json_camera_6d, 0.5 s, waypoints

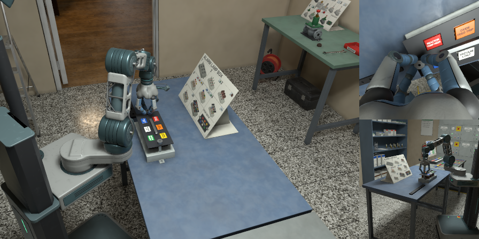R -161 -48 1606, -4 80 60, -76 37 -54, 19, tips 0 -18 157, 18 0 157, 0 20 158, -19 0 157. Base. Camera 1045, 3 -80 -60
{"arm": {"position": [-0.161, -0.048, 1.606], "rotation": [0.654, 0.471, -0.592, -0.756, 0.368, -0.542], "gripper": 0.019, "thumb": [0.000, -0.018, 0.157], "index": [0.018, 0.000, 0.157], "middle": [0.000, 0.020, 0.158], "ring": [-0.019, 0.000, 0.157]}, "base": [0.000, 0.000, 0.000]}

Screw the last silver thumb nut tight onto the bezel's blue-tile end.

{"arm": {"position": [-0.161, -0.044, 1.609], "rotation": [0.699, 0.448, -0.558, -0.714, 0.396, -0.577], "gripper": 0.004, "thumb": [0.000, -0.006, 0.152], "index": [0.001, 0.001, 0.148], "middle": [0.000, 0.001, 0.148], "ring": [-0.003, 0.002, 0.149]}, "base": [0.000, 0.000, -0.001]}
